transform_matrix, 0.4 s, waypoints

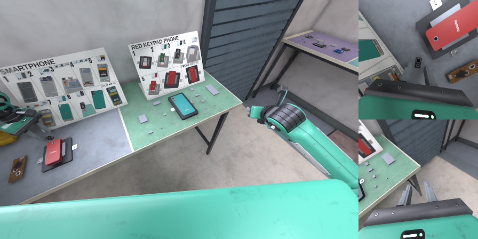R 510 -386 939, 75 -14 -65, -18 -98 1, 34. L 485 599 877, -4 -8 -100, -96 29 1, 32. Base. Camera 128 -5 1389, 61 -5 -79, -7 -100 0
right matrix: 0.638 -0.182 0.748 0.510 -0.111 -0.983 -0.144 -0.386 0.762 0.009 -0.648 0.939; gripper: 0.034
left matrix: -0.291 -0.956 -0.035 0.485 -0.953 0.293 -0.081 0.599 0.088 0.010 -0.996 0.877; gripper: 0.032
base: 0.000 0.000 0.000

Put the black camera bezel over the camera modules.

right matrix: 0.637 -0.182 0.749 0.510 -0.112 -0.983 -0.143 -0.386 0.762 0.007 -0.647 0.939
left matrix: -0.289 -0.957 -0.033 0.486 -0.953 0.291 -0.081 0.597 0.087 0.008 -0.996 0.877
